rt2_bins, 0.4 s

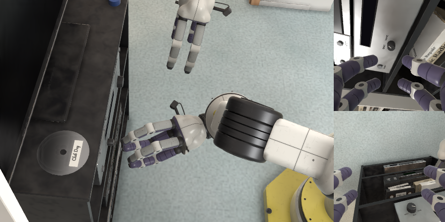R 746 -209 135, 12 25 -96, -9 97 24, 162, tips 29 -97 234, 29 90 234, -29 90 234, -29 -91 235. L 824 167 38, 84 53 -12, 3 -26 -96, 53, tips 30 40 235, 29 -38 235, -29 -33 233, -29 33 233. Camera 666 802 1181, 6 -58 -81, -98 -20 7

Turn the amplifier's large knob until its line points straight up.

0 137 136 115 178 102 130 91 128 137 128 128 116 128 128 116 128 128 140 128 84 143 130 128 128 128 161 128 130 128 128 126 128 128 124 129 128 132 129
